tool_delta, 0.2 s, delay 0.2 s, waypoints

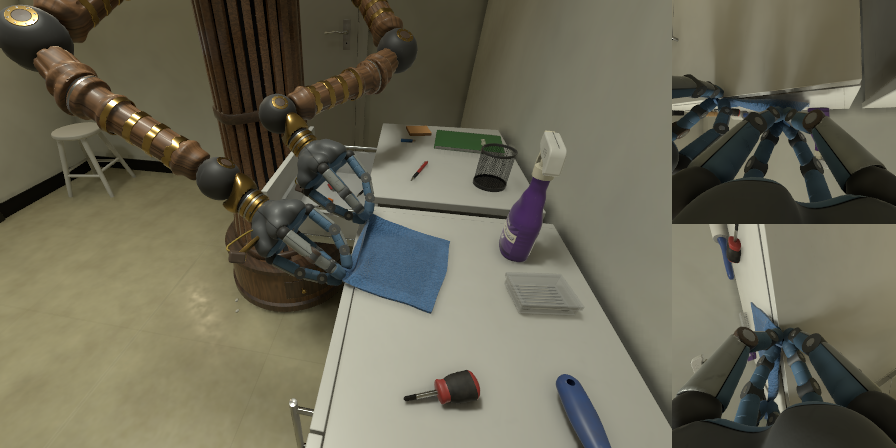R -2 421 434, 79 45 -41, 4 63 77, 5, tips 0 -15 180, 13 -1 183, 1 9 182, -19 -1 181. L 52 380 562, 64 56 -53, 14 59 80, 0, tips 0 8 180, 9 -1 182, -1 -12 180, -12 -5 178. Camera 1223, 0 59 81, 100 1 0

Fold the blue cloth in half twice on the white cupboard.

R498497497500499500495t500530479i454501461m499453463r543501468 L504502495500501499499t500465474i451502456m501546460r542505466
